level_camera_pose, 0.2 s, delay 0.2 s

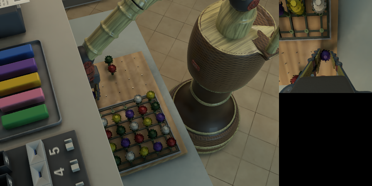R -181 1201 698, 0 100 0, -94 0 -35, 33. Camera 1272, 2 86 51, 100 -2 0
R455800424500600500406500465033

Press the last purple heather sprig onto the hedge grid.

R455796423500600500406500465023
